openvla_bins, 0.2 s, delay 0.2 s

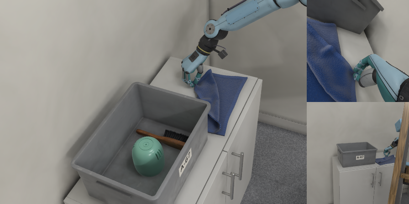R 166 -82 1582, 13 69 71, -91 36 -19, 0, tips 17 42 122, 23 58 125, 6 56 124, -10 43 56, -22 42 51. Camera 1099, -11 -70 -71

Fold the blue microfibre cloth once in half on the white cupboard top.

129 120 116 129 127 143 0 128 129 128 128 128 128 128 128 128 128 128 128 128 128 128
